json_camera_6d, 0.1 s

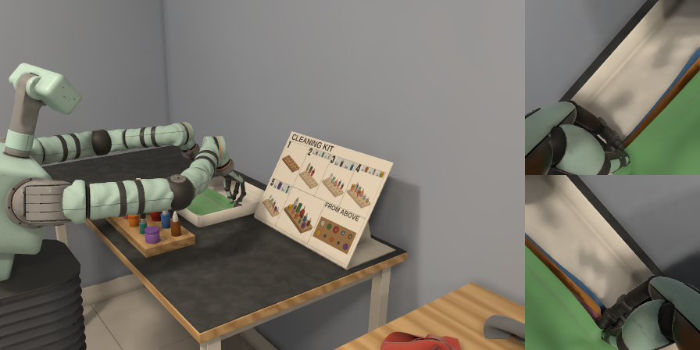R -101 83 1696, -13 96 23, 80 -3 60, 0, tips 9 40 102, 19 44 105, 4 53 104. L -214 32 1849, -14 97 22, -80 3 -59, 0, tips 15 -37 104, 18 -48 105, 3 -41 105. Base. Camera 1461, 0 -95 -32
{"right": {"position": [-0.101, 0.083, 1.696], "rotation": [-0.582, -0.262, 0.770, 0.802, -0.031, 0.596], "gripper": 0.000, "thumb": [0.009, 0.040, 0.102], "index": [0.019, 0.044, 0.105], "middle": [0.004, 0.053, 0.104]}, "left": {"position": [-0.214, 0.032, 1.849], "rotation": [0.580, 0.261, -0.772, -0.804, 0.025, -0.595], "gripper": 0.000, "thumb": [0.015, -0.037, 0.104], "index": [0.018, -0.048, 0.105], "middle": [0.003, -0.041, 0.105]}, "base": [0.000, 0.000, 0.000]}

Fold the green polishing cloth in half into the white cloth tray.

{"right": {"position": [-0.097, 0.087, 1.699], "rotation": [-0.582, -0.261, 0.770, 0.803, -0.031, 0.596], "gripper": 0.000, "thumb": [0.014, 0.047, 0.100], "index": [0.017, 0.034, 0.101], "middle": [0.004, 0.052, 0.104]}, "left": {"position": [-0.211, 0.036, 1.853], "rotation": [0.579, 0.261, -0.772, -0.804, 0.028, -0.594], "gripper": 0.001, "thumb": [0.014, -0.047, 0.099], "index": [0.017, -0.041, 0.102], "middle": [0.004, -0.039, 0.103]}, "base": [0.000, 0.000, 0.000]}
